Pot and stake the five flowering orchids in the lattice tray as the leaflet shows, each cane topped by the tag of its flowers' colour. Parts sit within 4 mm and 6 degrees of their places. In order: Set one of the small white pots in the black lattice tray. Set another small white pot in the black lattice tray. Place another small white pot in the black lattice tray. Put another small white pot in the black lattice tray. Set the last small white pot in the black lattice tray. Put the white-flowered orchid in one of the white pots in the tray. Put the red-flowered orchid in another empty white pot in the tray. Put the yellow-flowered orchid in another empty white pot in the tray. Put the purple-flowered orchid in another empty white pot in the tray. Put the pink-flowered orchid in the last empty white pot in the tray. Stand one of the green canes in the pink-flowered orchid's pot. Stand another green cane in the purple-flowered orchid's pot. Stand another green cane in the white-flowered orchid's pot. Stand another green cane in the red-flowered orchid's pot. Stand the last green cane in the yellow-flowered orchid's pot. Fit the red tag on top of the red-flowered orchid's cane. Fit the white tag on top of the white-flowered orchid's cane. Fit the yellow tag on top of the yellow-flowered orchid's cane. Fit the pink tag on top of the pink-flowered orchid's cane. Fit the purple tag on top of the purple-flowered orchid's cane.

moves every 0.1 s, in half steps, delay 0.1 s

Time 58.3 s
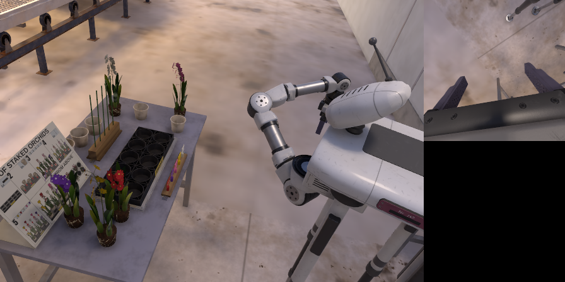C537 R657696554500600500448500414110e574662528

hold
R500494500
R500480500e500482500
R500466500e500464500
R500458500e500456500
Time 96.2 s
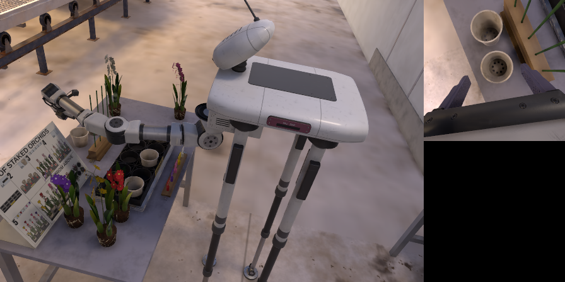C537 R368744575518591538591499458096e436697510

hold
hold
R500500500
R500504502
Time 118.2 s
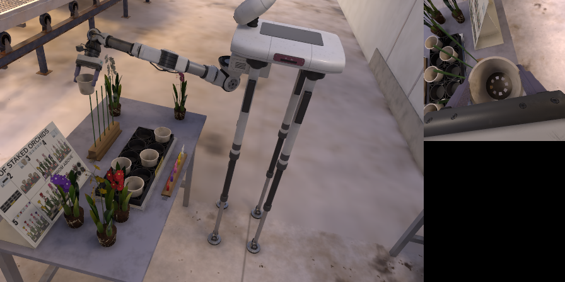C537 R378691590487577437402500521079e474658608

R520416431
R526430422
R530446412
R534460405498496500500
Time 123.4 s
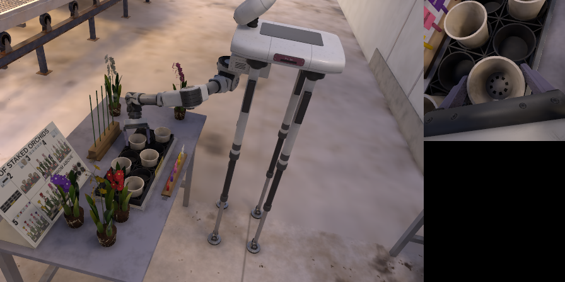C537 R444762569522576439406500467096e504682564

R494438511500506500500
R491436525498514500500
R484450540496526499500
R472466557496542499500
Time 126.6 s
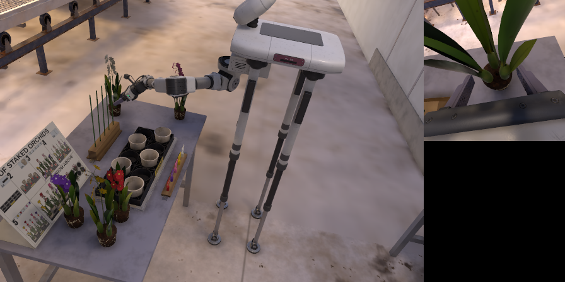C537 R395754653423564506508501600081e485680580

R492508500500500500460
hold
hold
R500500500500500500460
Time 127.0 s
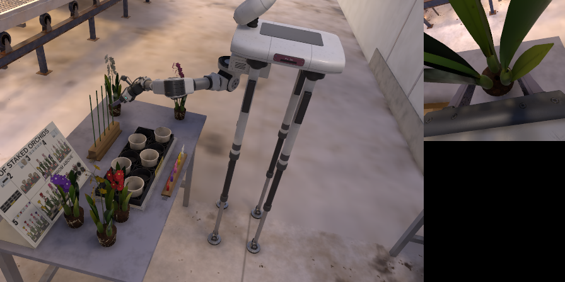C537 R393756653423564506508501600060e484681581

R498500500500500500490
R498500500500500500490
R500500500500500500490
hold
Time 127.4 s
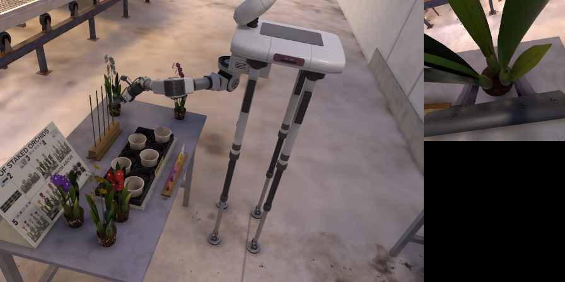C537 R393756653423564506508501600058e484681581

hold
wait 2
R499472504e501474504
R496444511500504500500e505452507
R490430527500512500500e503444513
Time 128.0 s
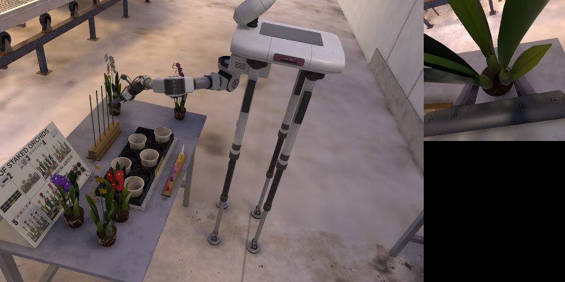C537 R393750654423564506509501600058e485677582

R483432543500518500500e498450520
R473434562500524500500e490452531
R467436579500530500500e483472533
R465440591502534502500e476488536
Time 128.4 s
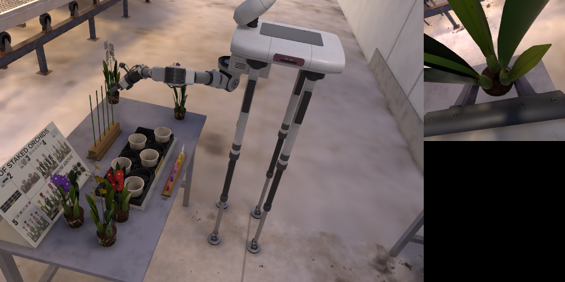C537 R389738664425564517523501597058e484669585

R466444595502538502500e474500536
R476444595500544500500e477500534
R493442594500552500500e481494533
R521440586500556500500e491498514
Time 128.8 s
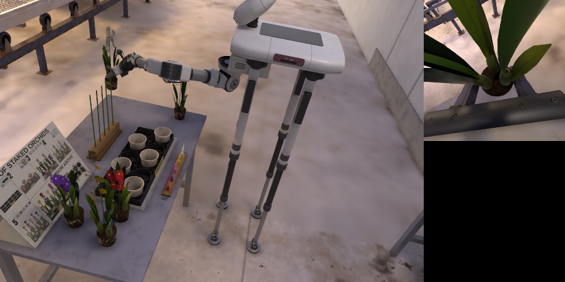C537 R383725686436565541555501583058e478667595

R547442571500558502500e497516493
R575450554500558500500
R594454538502560500500
R607458526502558500500
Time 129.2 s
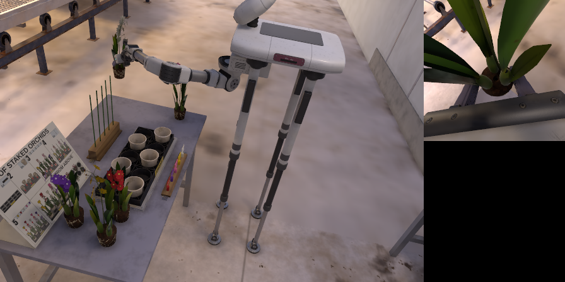C537 R397714699459565564584501554058e478672591

R609464514500552500500
R598472508500544500500
R581480504500534500500
R547490499498520498500
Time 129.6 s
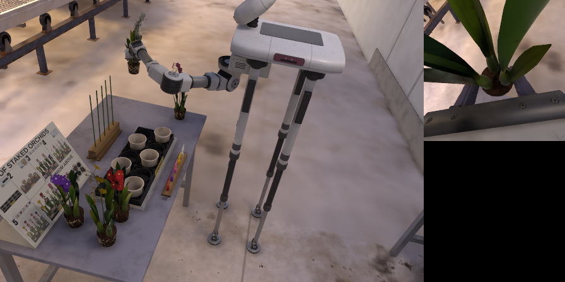C537 R417707701480564574597501524058e481680585

R519498498498508498500
hold
R500502500
hold
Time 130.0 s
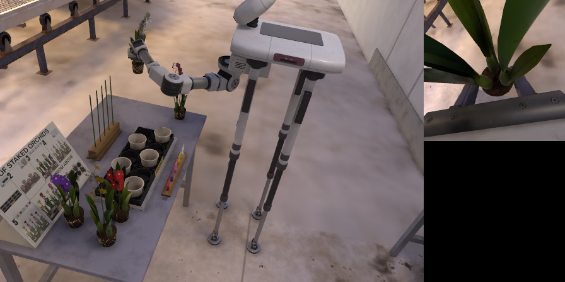C537 R419707701484565574598500521058e481681585

hold
B500501500
B499503500
B497506500
B495509500
B494513500
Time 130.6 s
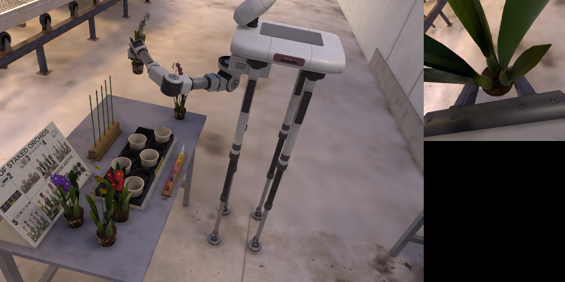C537 R420707700484565574598500521058e482681582

B493516500
B491519500
B490521500
B488524499
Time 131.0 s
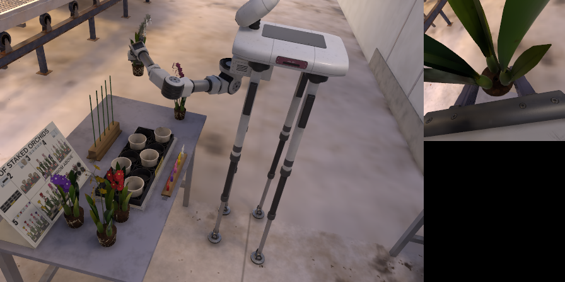C537 R421707692484565574598500521058e484681574

B487527499
B486530500
B485532500
B484534500
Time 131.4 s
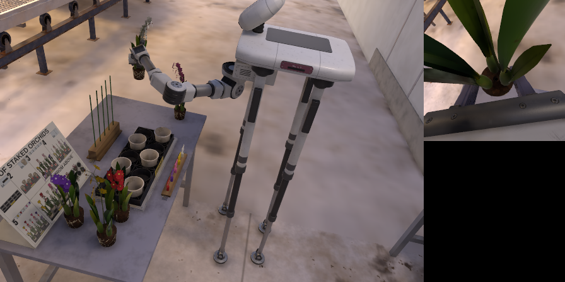C537 R425707680484565574598500521058e487681561

B483536499
B482538499
B481540499
B480542500
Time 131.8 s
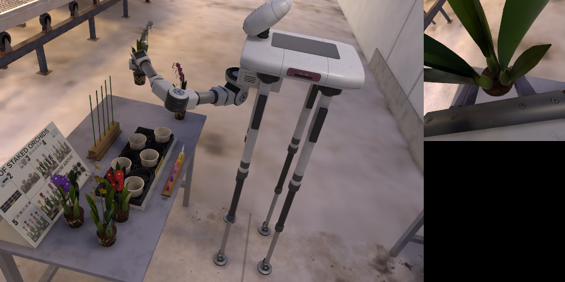C537 R429707666484565574598500521058e490681549

B479544500
B479545500
B478545499
B478545499
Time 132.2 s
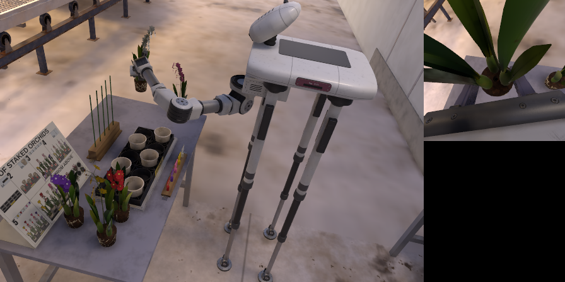C537 R434707644484565574598500521058e496681525

B478546499
B478547500
B478547500
B478547500
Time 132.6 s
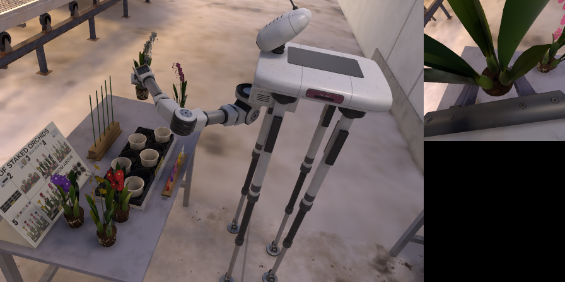C537 R440707623484565574598500520058e501681504

B478547499
B478546499
B478545499
B479544500
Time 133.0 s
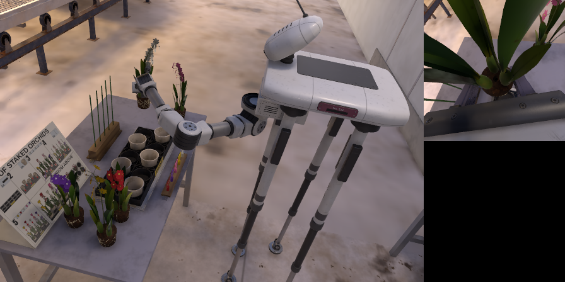C537 R445707602484565574598500520058e507681483

B480543500
B481541500
B481539499
B482537499
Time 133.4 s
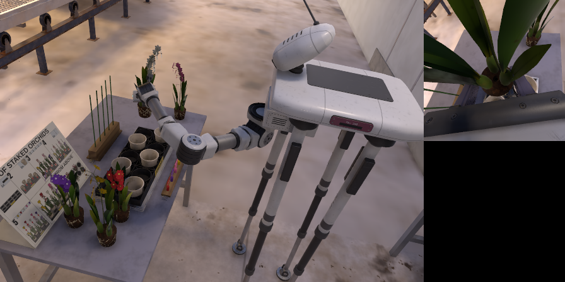C537 R449707586484565574598500520058e510681469

B483536499
B484534500
B485532500
B486529500
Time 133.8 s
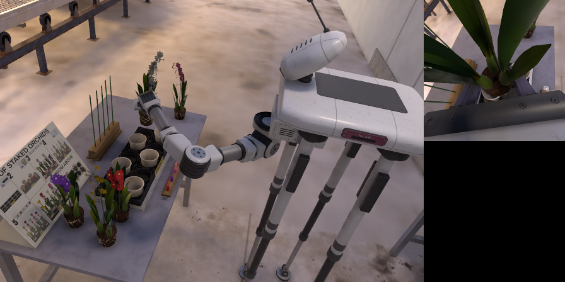C537 R454707568485565574598500520058e515681449

B487526500
B489523500
B491520500
B492517499
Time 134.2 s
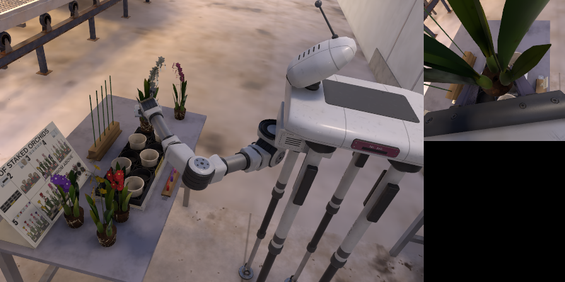C537 R457707556484565574598500520058e518681438

B493515499
B494512500
B496508500
B498505500
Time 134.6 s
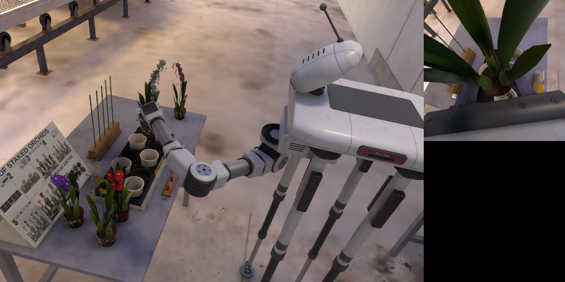C537 R459707550485565575598500520058e519681433

hold
hold
hold
R499502496500502500500
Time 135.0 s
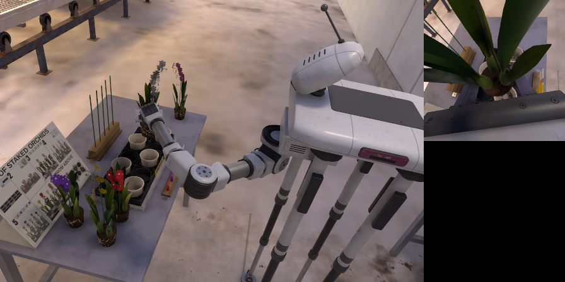C537 R459707550485565574598500520058e519681432

R492510478500516500500
R486522460500532500500
R486536458500546500500
R493546466502554500500
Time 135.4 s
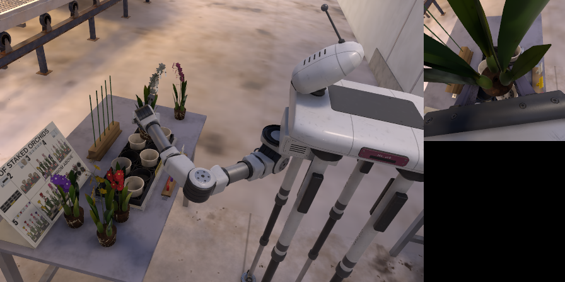C537 R457710545493565576600500509058e518687432

R504554482500558500500
R511556496500558500500
R516558510500558500500
R519558516500558500500
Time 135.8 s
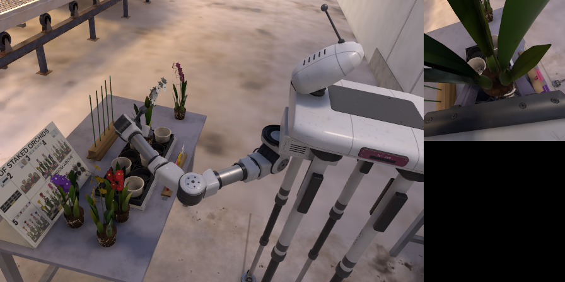C537 R458722541528564571593500464058e510700445

R521550519500550500500
R517540518500538500500
R508522510500522502500
R504508503
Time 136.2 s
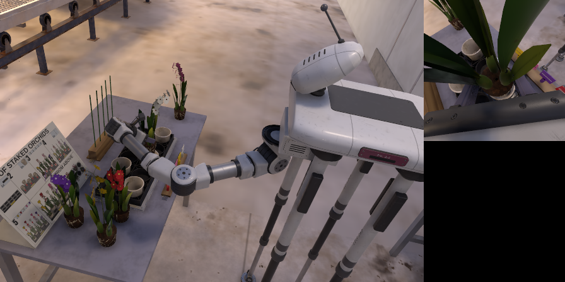C537 R462732544550564559576500435058e505703457

hold
hold
R502528500
R504556501
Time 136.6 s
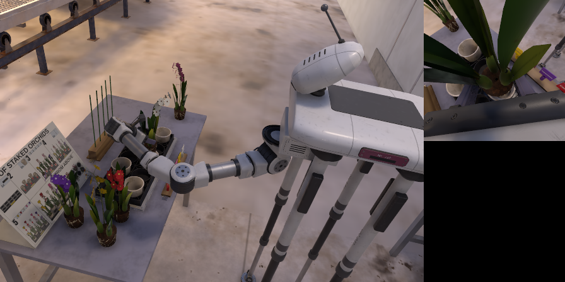C537 R462732544550565558575501434058e505704457

R504570501502500498500
R502566500
R502558498
R500548498
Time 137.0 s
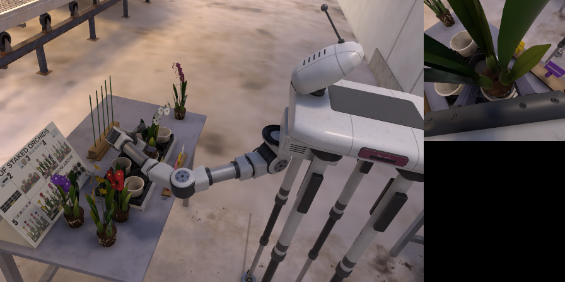C537 R462745544550564558575501434058e506710457

R500534500
R500522500
hold
hold
